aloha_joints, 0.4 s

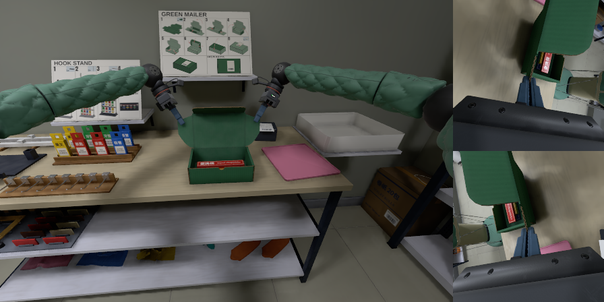R joints 107 39 -103 74 135 -85 -49, 898 -198 190, -21 50 -84, 96 -6 -27, 2. L joints 102 34 -93 74 130 -86 -43, 901 120 187, -22 -50 -84, -96 -4 27, 2. Torso joints 453. Base. Head -5 29. Camera 155 -8 458, 87 -7 -49, -8 -100 0
[1.777, 0.594, -1.628, 1.289, 2.264, -1.498, -0.755, 0.02, 1.876, 0.677, -1.791, 1.299, 2.359, -1.484, -0.855, 0.02, 0.453, 0.000, 0.000, 0.000, -0.081, 0.500]

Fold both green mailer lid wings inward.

[1.939, 0.693, -1.783, 1.619, 1.994, -1.168, -0.024, 0.00, 2.066, 0.771, -1.963, 1.634, 2.100, -1.119, -0.130, 0.00, 0.452, 0.000, 0.000, 0.000, -0.082, 0.499]
